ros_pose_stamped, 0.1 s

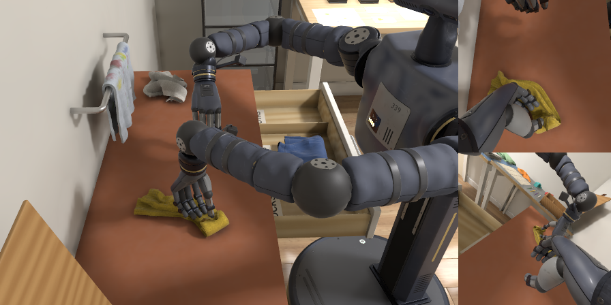R 467 -235 842, 2 14 -99, 13 98 14, 36, tips 15 21 124, 21 72 125, 4 72 125, -12 73 121, -28 75 109. L 540 -10 784, -21 47 -86, -35 78 51, 24, tips 15 -28 124, 21 -67 126, 4 -67 125, -13 -63 121, -29 -67 110. Base. Camera 671 697 1550, -20 -75 -63, -97 25 0
right_pose: {position: {x: 0.4673, y: -0.2353, z: 0.8421}, orientation: {x: 0.068, y: 0.995, z: 0.072, w: 0.006}}
right_gripper: {position: 0.0362}
right_thumb: {thumb_x: 0.0150, thumb_y: 0.0212, thumb_z: 0.1242}
right_index: {index_x: 0.0209, index_y: 0.0724, index_z: 0.1252}
right_middle: {middle_x: 0.0037, middle_y: 0.0724, middle_z: 0.1251}
right_ring: {ring_x: -0.0122, ring_y: 0.0729, ring_z: 0.1211}
right_little: {little_x: -0.0276, little_y: 0.0751, little_z: 0.1088}
left_pose: {position: {x: 0.5399, y: -0.0102, z: 0.7845}, orientation: {x: 0.199, y: -0.943, z: -0.261, w: 0.055}}
left_gripper: {position: 0.0241}
left_thumb: {thumb_x: 0.0154, thumb_y: -0.0276, thumb_z: 0.1239}
left_index: {index_x: 0.0207, index_y: -0.0667, index_z: 0.1259}
left_middle: {middle_x: 0.0043, middle_y: -0.0666, middle_z: 0.1248}
left_ring: {ring_x: -0.0125, ring_y: -0.0634, ring_z: 0.1213}
left_little: {little_x: -0.0285, little_y: -0.0670, little_z: 0.1096}
base: {forward: 0.0000, left: 0.0000, turn_left: 0.000}

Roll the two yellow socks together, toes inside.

right_pose: {position: {x: 0.4672, y: -0.2353, z: 0.8421}, orientation: {x: 0.068, y: 0.995, z: 0.072, w: 0.006}}
right_thumb: {thumb_x: 0.0149, thumb_y: 0.0213, thumb_z: 0.1242}
right_index: {index_x: 0.0210, index_y: 0.0722, index_z: 0.1251}
right_middle: {middle_x: 0.0037, middle_y: 0.0729, middle_z: 0.1251}
right_ring: {ring_x: -0.0123, ring_y: 0.0724, ring_z: 0.1214}
right_little: {little_x: -0.0276, little_y: 0.0752, little_z: 0.1088}
left_pose: {position: {x: 0.5408, y: -0.0138, z: 0.7848}, orientation: {x: 0.201, y: -0.950, z: -0.234, w: 0.049}}
left_gripper: {position: 0.0273}
left_thumb: {thumb_x: 0.0153, thumb_y: -0.0251, thumb_z: 0.1240}
left_index: {index_x: 0.0208, index_y: -0.0679, index_z: 0.1250}
left_middle: {middle_x: 0.0043, middle_y: -0.0682, middle_z: 0.1249}
left_ring: {ring_x: -0.0124, ring_y: -0.0679, ring_z: 0.1213}
left_little: {little_x: -0.0275, little_y: -0.0702, little_z: 0.1097}
